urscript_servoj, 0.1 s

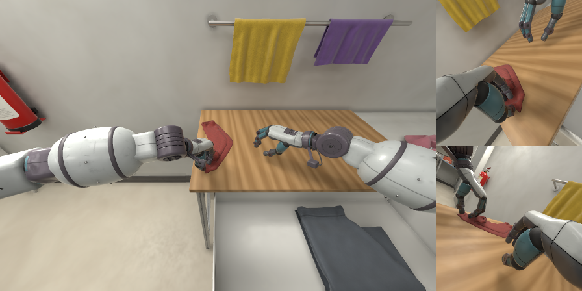R joints 75 65 -54 115 80 -26 -11, 721 -188 220, 32 35 -88, 59 66 47, 30, tips 21 33 153, 30 83 155, 6 84 154. L joints 100 49 -83 123 40 -63 56, 671 55 174, 7 -4 -100, -90 44 -8, 16, tips 22 -42 151, 30 -77 153, 6 -80 153. Torso joints 381. Base. Head 0 42. Camera 236 0 672, 74 0 -67, 0 -100 0
servoj([1.3011, 1.1368, -0.9356, 2.0004, 1.4040, -0.4566, -0.1897]) # right
rq_move(190) # right
set_thumb([0.021, 0.033, 0.153]) # right
set_index([0.030, 0.083, 0.155]) # right
set_middle([0.006, 0.084, 0.154]) # right
servoj([1.7460, 0.8485, -1.4528, 2.1482, 0.7011, -1.1017, 0.9779]) # left
rq_move(220) # left
set_thumb([0.022, -0.042, 0.151]) # left
set_index([0.030, -0.077, 0.153]) # left
set_middle([0.006, -0.080, 0.153]) # left
set_torso([0.381])
set_base([0.000, 0.000, 0.0000])
set_head([0.0001, 0.7339])

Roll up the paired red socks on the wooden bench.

servoj([1.3011, 1.1378, -0.9352, 2.0020, 1.4030, -0.4563, -0.1884]) # right
rq_move(189) # right
set_thumb([0.022, 0.033, 0.153]) # right
set_index([0.030, 0.084, 0.155]) # right
servoj([1.7361, 0.8482, -1.4511, 2.1492, 0.6725, -1.0900, 0.9879]) # left
rq_move(255) # left
set_thumb([0.024, -0.064, 0.143]) # left
set_index([0.029, -0.062, 0.148]) # left
set_middle([0.006, -0.071, 0.150]) # left
set_base([0.000, 0.000, -0.0001])
